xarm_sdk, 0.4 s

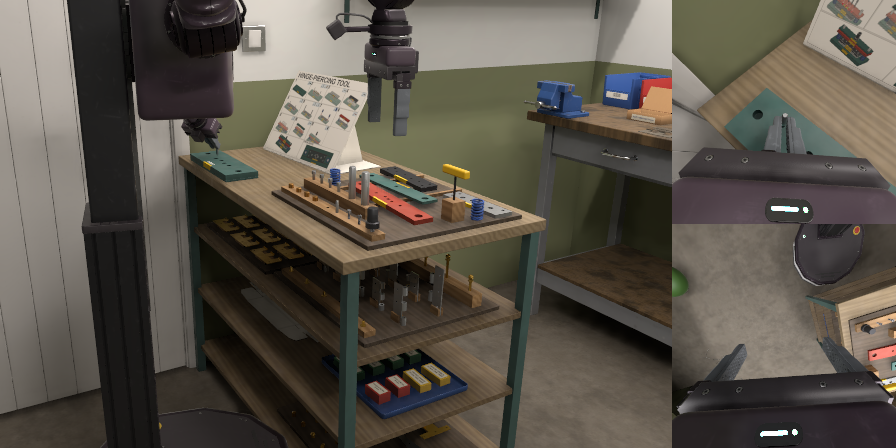R 339 -370 1156, 0 0 -100, 0 100 0, 110. L 181 760 882, 45 54 -71, 77 -64 0, 7. Base. Camera -51 -1410 1361, 27 91 -33, 96 -28 1
right.set_servo_cartesian([338.9, -369.9, 1156.3, 180.0, -0.1, -180.0])
right.set_gripper_position(850)
left.set_servo_cartesian([181.2, 760.4, 882.3, -179.8, -44.6, 50.3])
left.set_gripper_position(52)
base.move(0.0, 0.0, 0.0)

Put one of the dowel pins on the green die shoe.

left.set_servo_cartesian([180.7, 760.4, 871.7, -180.0, -44.1, 50.4])
left.set_gripper_position(0)
base.move(-0.2, 0.1, 0.0)
